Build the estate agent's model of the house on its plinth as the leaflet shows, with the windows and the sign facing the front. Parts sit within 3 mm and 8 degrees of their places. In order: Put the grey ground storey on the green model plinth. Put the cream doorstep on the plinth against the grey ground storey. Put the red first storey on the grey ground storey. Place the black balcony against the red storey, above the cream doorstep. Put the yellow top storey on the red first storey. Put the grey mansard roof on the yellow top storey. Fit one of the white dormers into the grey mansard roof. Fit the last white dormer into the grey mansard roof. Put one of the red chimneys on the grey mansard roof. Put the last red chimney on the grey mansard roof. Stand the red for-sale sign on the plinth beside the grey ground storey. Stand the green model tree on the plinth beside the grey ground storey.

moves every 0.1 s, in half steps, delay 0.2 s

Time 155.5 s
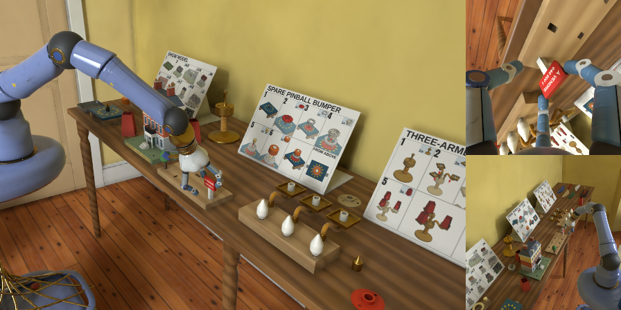C527 R485657512531591528569458558063t500461646i535520647m466520646e389559501

R495502497500500500500i496498499m503498499
Rt500502499i494497498m505497498
R495498497
R497492497i495498499m505498499
R497484497
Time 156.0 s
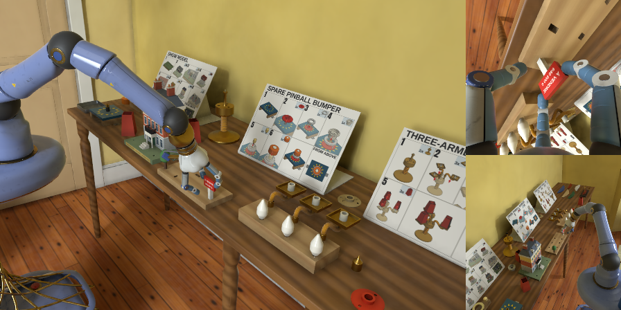C527 R485657512531591528569458559056t500466646i532518646m468518646e389559501

R495480497
R495474497
R496470496
R497474497
hold
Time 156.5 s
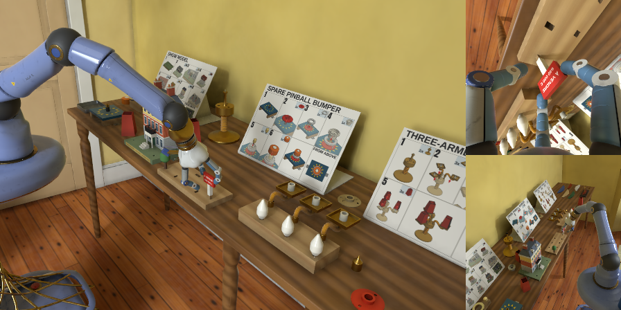C527 R485652512531591528569458559054t500467645i532517646m468517646e388556501

hold
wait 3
R495502497
hold
hold
R493478498
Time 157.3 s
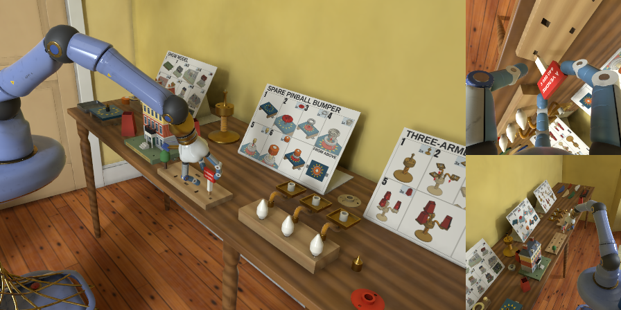C527 R485649512531591528569458559054t500467645i532517646m468517646e387555502

R488456505
R472440522
R455438540
R438446557
R428458569
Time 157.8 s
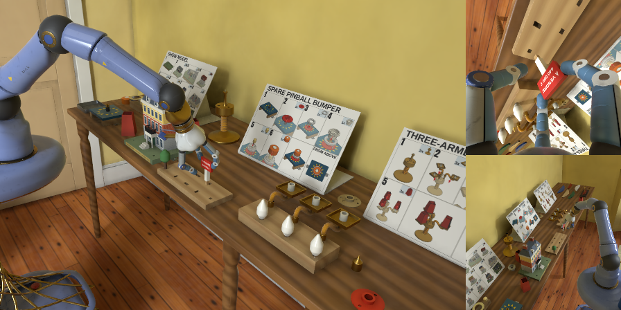C527 R482640516532591527569458559054t500467645i532517646m468517646e383550504

R425470575503498500500
R422478577
R419484577
R417486578
R420490579
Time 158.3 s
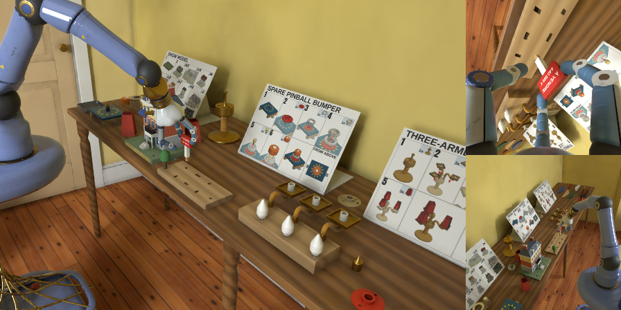C527 R463631535532591528569458559054t500467645i532517646m468517646e367534514

R420494579503500500500
R420500579
R420504579
R422512577501498501500
R426520576
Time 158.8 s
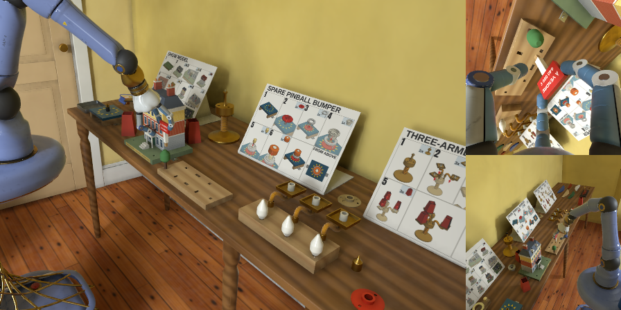C527 R442630557533590528569457558054t500467645i532517646m468517646e351525523

R436530570
R447542560
R460552546
R475556532
R489554521
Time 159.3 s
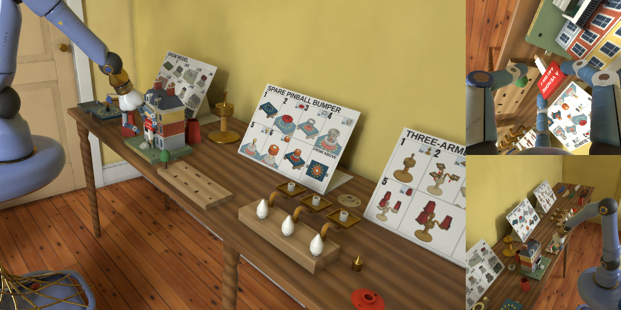C527 R426638577533590527569457559054t500467645i532517646m468517646e344524529

R496548511
R502536506
R507526505
R504514502
hold
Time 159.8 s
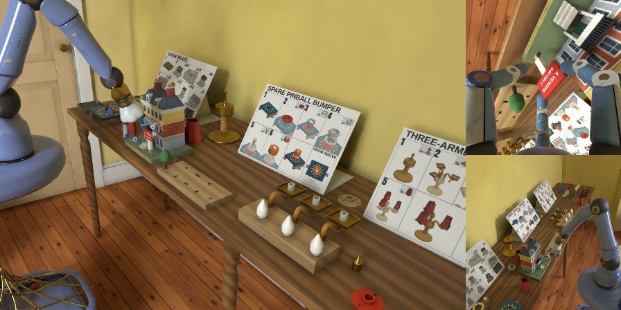C527 R425650583532590528569457559054t500467645i532517646m468517646e355527532

hold
hold
hold
R499498496
hold
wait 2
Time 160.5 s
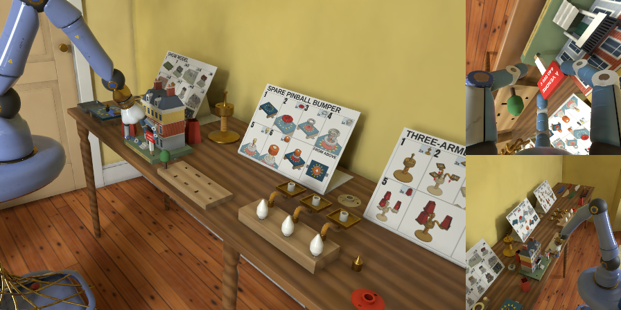C527 R425651583532590528568457559054t500467645i532517646m468517646e358528533

R501504499503500497500
R506510500503498497500
R506510500504498499500
R503508500
hold
R497504497
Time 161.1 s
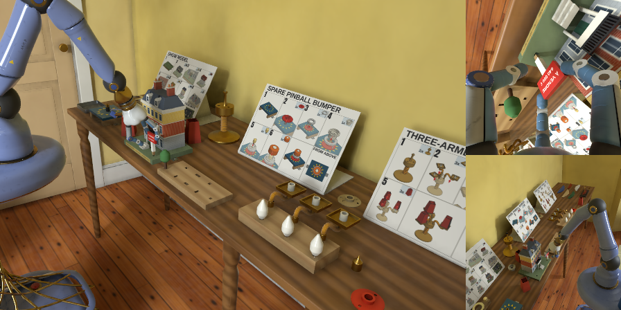C527 R427652584533590529567456559054t500467645i532517646m468517646e360529533

R496506496
R496510496
R499510496
R499510496
R496512496
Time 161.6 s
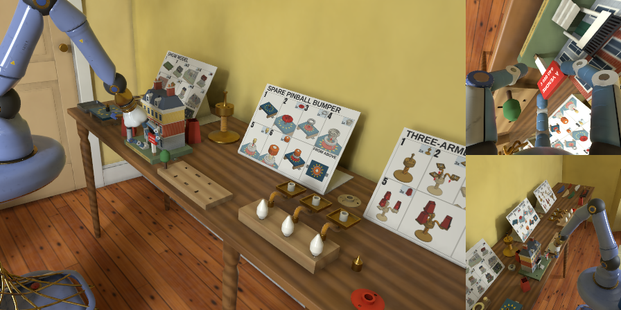C527 R427654584533590530567455559054t500467645i532517646m468517646e362530533

R496512496
R498510494
R498510494
hold
hold
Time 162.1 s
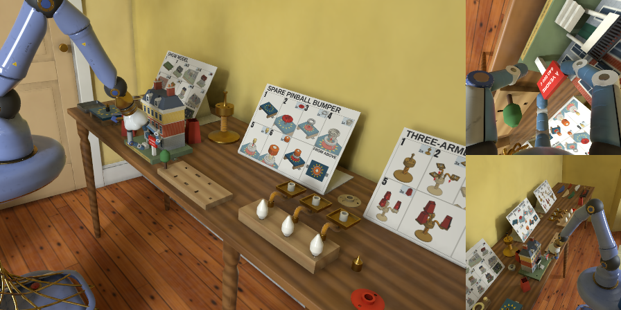C527 R427657584533589530567455559054t500467645i532517646m468516646e365532533

hold
hold
hold
hold
hold
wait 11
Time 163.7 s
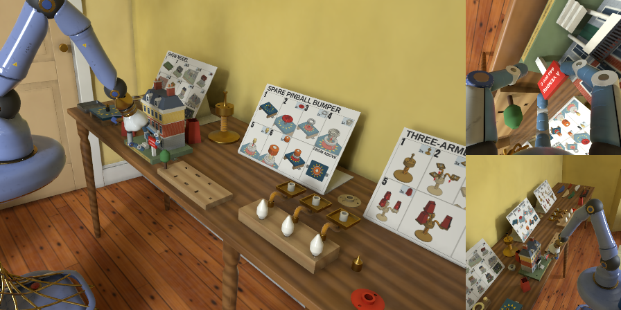C527 R427658584534589530567455559053t500467645i531517646m468517646e365532533

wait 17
Rt500497501i498500500m502500500
Rt500492501i503504500m497503500
Rt500488501i508506501m493506501
Rt500489500i508506500m492506500
Rm494504500
Rm497502500
hold
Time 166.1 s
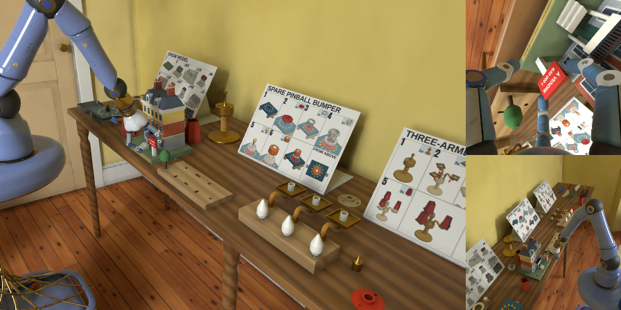C527 R427658584533589530567455559073t500455646i539522647m462522646e365532533

hold
R497494497
R497488497
R495474494
R494462490t500502500i499499500m501499500
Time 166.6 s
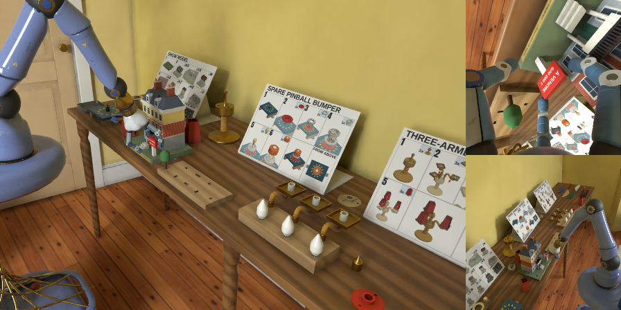C527 R427657585533589530567455559077t500453646i540523646m460523646e365532533

R501450480t500507500i494496500m506496500
R513442467500500503500t500512500i490494500m510494500
R531450451498500504500t500512500i490494500m510494500
R545464439500500506500t500501500i498499500m502499500
R552478435500502506500t500505499i493496498m507496498
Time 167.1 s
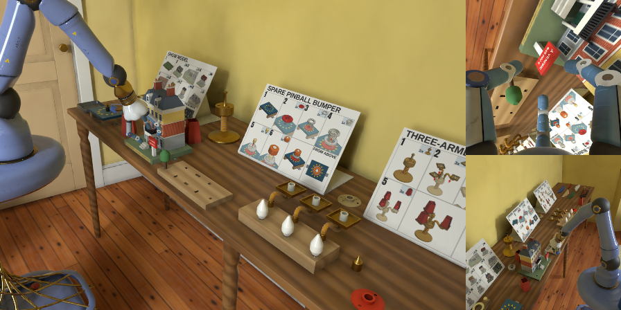C527 R429645580533590528567457560061t500462646i534519647m466519647e355527531

R551488439498502504500t500503500i497498500m503498500
R542498447497500503500t500503500i497498500m503498500
R536506453t500499501i501501501m499501501
R526516463500500503500t500501500i498499500m502499500
R514526477t500505499i493496498m507496498
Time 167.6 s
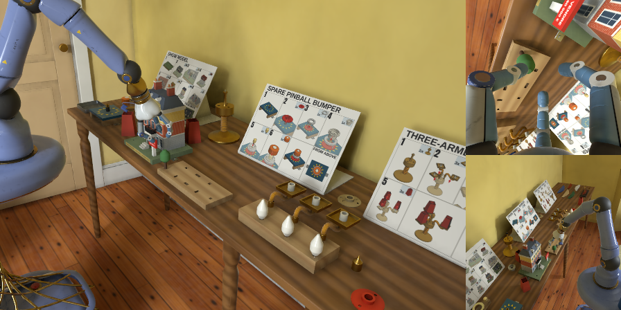C527 R442641566529592526569461561048t500467646i528516646m472516646e358528526

R505528488t500501500i499500500m501500500
R499524493
R496516496500502500500
hold
hold
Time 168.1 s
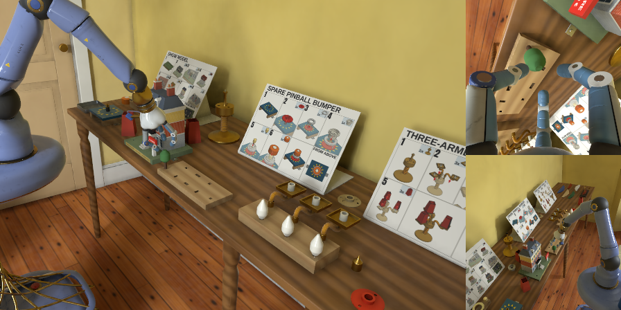C527 R445647562528593525570462561045t500469646i526515646m474515646e365532523

hold
R497512497501498499500
R499524499
R497532497
R497532497
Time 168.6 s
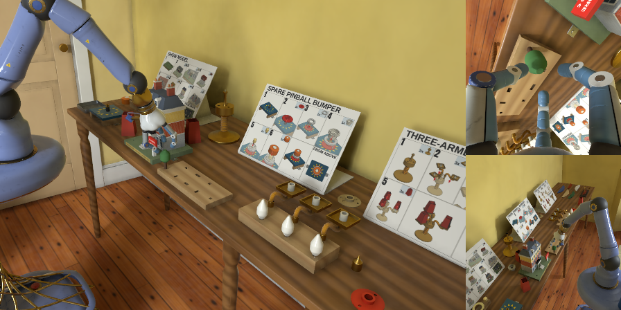C527 R445649562529593525570462561047t500468646i527516646m473516646e366532524

R496530496
R496526496t500502500i498499500m502499500
R496520496t500508500i494496500m507496500
R497514497t500509500i493496500
R497508497t500503499i496497499m504497499
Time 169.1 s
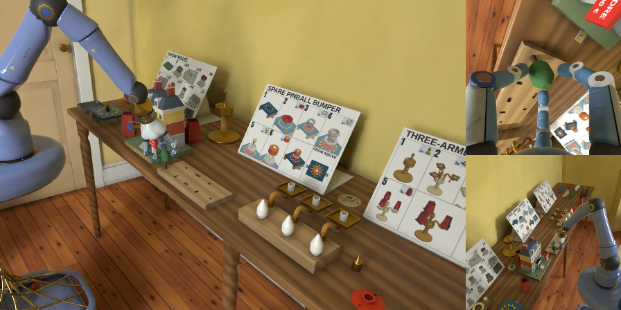C527 R445657562529593525570462561045t500469646i526515646m474515646e371536523

Rt500501500i501500500m500499500
Rt500503499i496498499m504498499
Rt500506499i493496498m507497498
hold
hold
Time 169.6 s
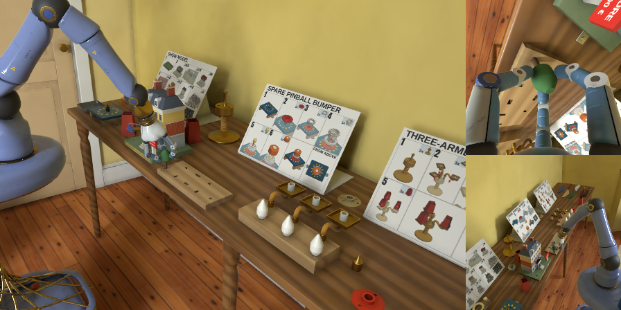C527 R445659562529593525570462561033t500476646i522513646m479512646e373537523

R496494496
R499488496
R499480496t500505498
R497476497
R497470497
R496470496
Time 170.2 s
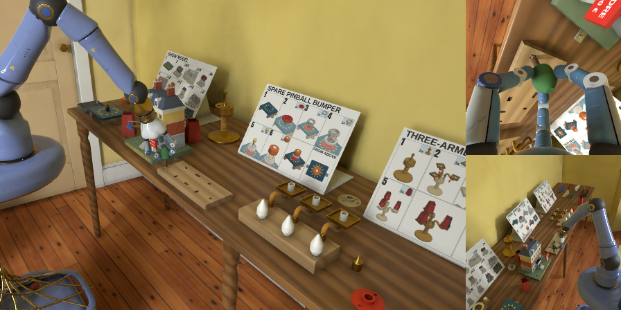C527 R446656562529593525570462561032t500476646i522512646m479512646e371536523

R498480494
R498492494
hold
hold
R496478498i493497498
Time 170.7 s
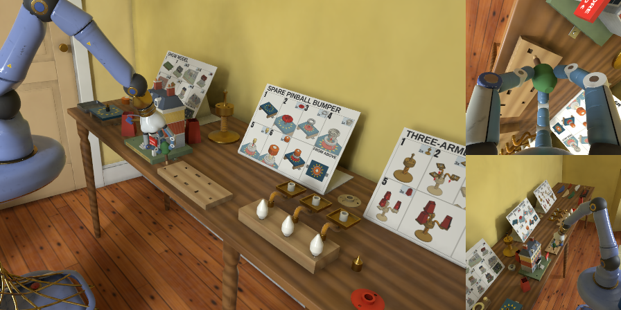C527 R445651562529593525570462561032t500477646i522512646m479512646e367533524

R494456500
R485436510501500501500
R473428524500500503500
R455434545
R440450561500500503500
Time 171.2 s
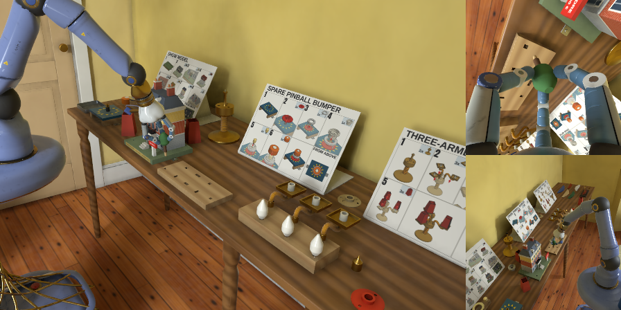C527 R444641564528593524570463561032t500477646i521512647m479512646e361530525

R431468569
R429482574500500503500
R427492575
R426500576500500503500t500503499i493498497m507498498
R426508576
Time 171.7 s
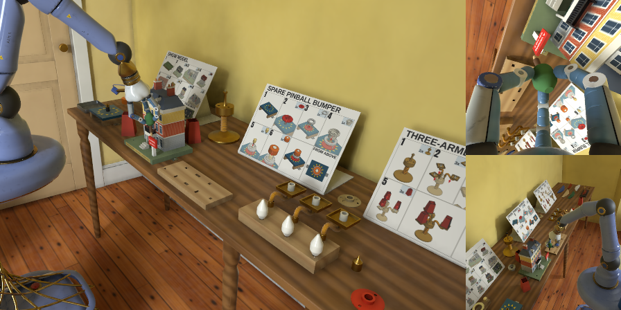C527 R427631582527593523571464561032t500477646i521512647m479512646e346524532

R427514578500500503500
R432518577498498504500
R433524575
R442532567500500503500
R451538559m507498497
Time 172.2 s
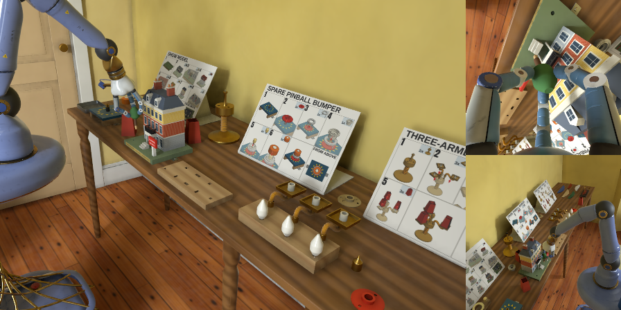C527 R409634603525594522571467562032t500477646i521513646m479512646e341524538

R466544549
R478548538500500500500
R490546525
R498540515500500500500
R505532509
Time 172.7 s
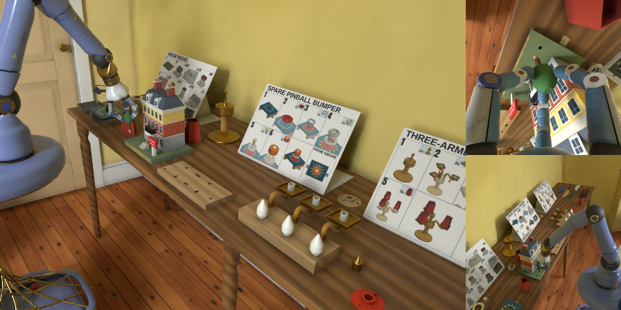C527 R400646617523595521572468562032t500477646i521513646m479512646e344527550

R505524506
R503514503i493497497
hold
hold
hold
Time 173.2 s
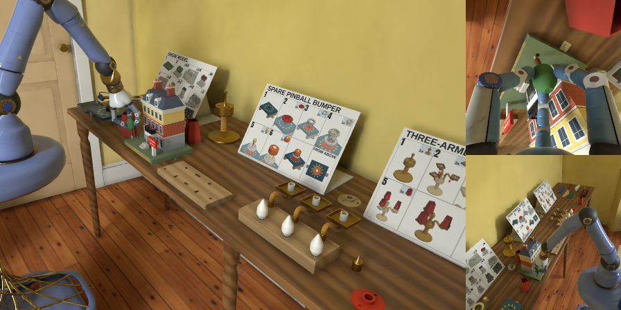C527 R401652619523595522572468562032t500477646i521513646m479512646e348531557

hold
hold
R496498498
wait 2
R496500498
hold
R497500500
R500504503497500500500
R502508506496500501500
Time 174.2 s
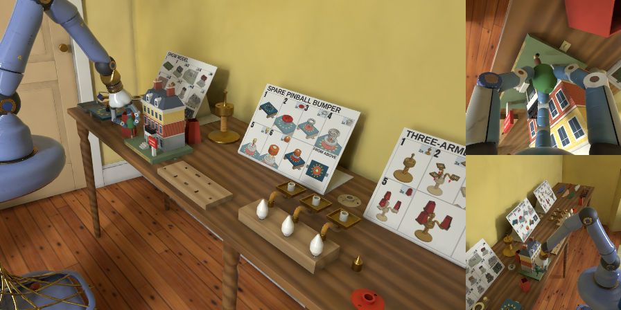C527 R401652619523595522572468561032t500477646i521513646m479512646e348531556

R504510507
R502508506497500500500
hold
R496504498
R497506497
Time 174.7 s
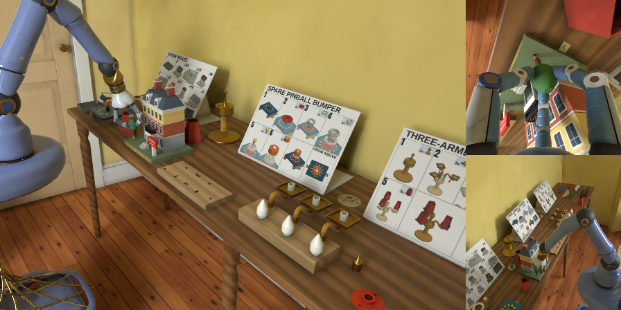C527 R403654621522596519572471562032t500477646i521513646m479512646e350532559

R497510497
R497512497
R496512498
R496510498m508498497
R496510498
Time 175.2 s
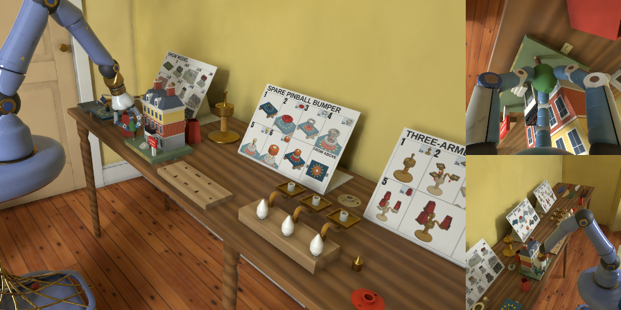C527 R403656621522596519573471562032t500477646i521512646m479512646e351533560

R496512498
R496512498
hold
Ri493498498m507498498
Rt500502499
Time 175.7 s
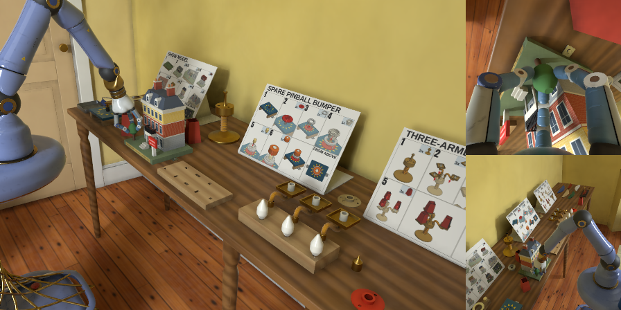C527 R402659621522596519573471562031t500477646i521512646m480513646e351535562

hold
Ri495498498m505498498
Rt500501500i498499499m502499499
Rt500499500i501500500m499500500
Rt500498500i501501500m499501500
Rt500498500i502501500m499501500
Rt500497500i502501500m498501500
Rt500493500i505503500m495503500
Rt500493500m495503500
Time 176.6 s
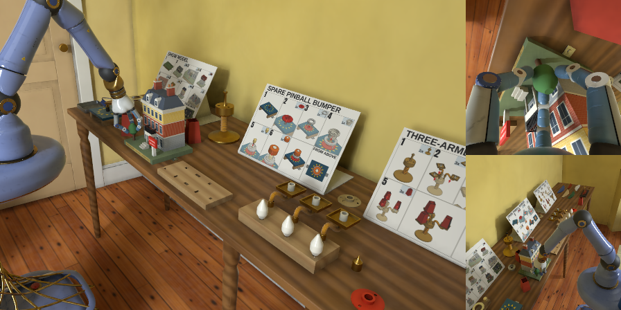C527 R402659621522596519573471562035t500475646i523514646m478514646e351535562

Rt500495501m495502501
Rt500497501i502501501
R499496499
R497480500m499500500
R496460498
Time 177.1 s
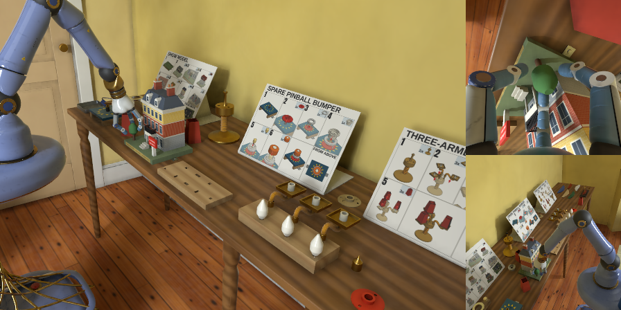C527 R402659621522596519573471562049t500468647i528517646m472516647e351535562

R486440493
R477428489
R462424481
R445424474500500500500
R437430471
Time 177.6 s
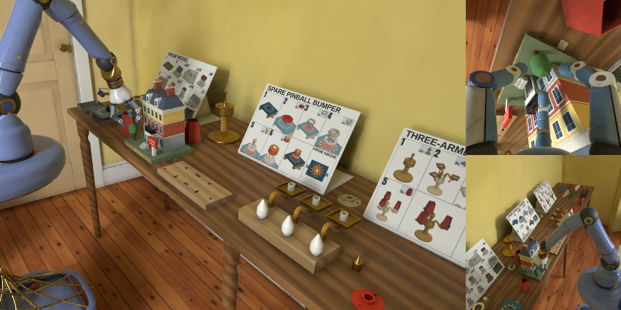C527 R400647620523595519572470562050t500467647i529517647m471516647e346529554

R439438471
R449450476
R460462482
R475480490
hold
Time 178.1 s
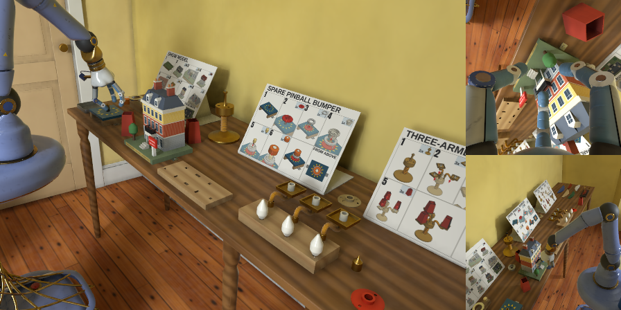C527 R387630613523595520572470562050t500467647i529517647m471516647e332522538

hold
hold
R496498498
hold
hold
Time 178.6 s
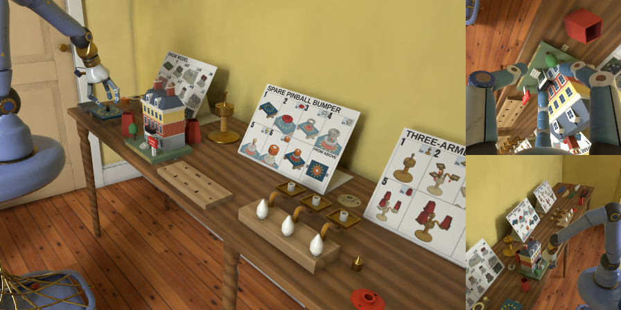C527 R384628612523595519572470562050t500467647i529517647m471516647e330522535

hold
hold
hold
hold
hold
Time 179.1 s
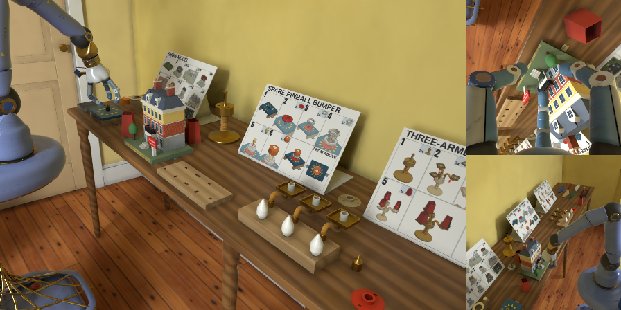C527 R384627612523596519572470562050t500467647i529517647m471516647e330522535

hold
hold
hold
hold
hold
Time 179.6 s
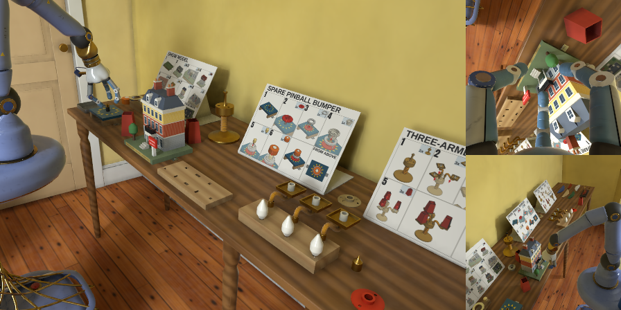C527 R384627612523596519572470562050t500467647i529517647m471516647e330522535

done
